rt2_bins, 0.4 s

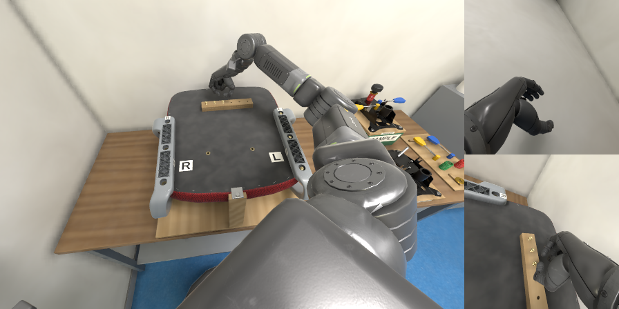R 548 -463 298, -1 1 -100, 94 33 0, 6, tips 18 32 106, 18 62 108, 6 43 74, -10 40 66, -22 39 59. L 447 277 352, 95 -8 -29, -30 -23 -93, 60, tips 15 -9 124, 21 -84 125, 4 -84 125, -13 -85 121, -28 -87 109. Base. Head -43 50. Camera 50 -54 709, 47 -44 -77, -68 -73 0

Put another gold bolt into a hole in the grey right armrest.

0 128 128 125 128 128 128 240 128 128 128 128 128 128 128 128 128 128 128 128 128 128 128 128 128 128 128 128 128 96 128 128 128 128 128 128 128 128 128 128 128 128 128 128 128 128 128 128 128 128
